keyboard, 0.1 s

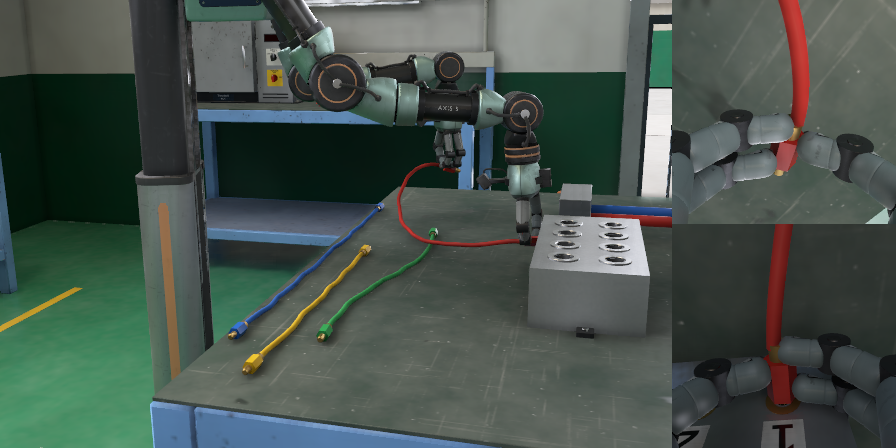R 335 392 1384, 10 99 -3, 34 0 94, 6, tips 0 -15 129, 12 4 132, -12 12 130. L 254 341 1877, 1 100 0, -27 0 96, 6, tips 0 16 131, 12 -3 132, -12 -11 131. Base. Camera 1256, -1 24 97, 100 2 0

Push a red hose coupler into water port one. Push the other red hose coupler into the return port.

R> d1 x6 L> x6
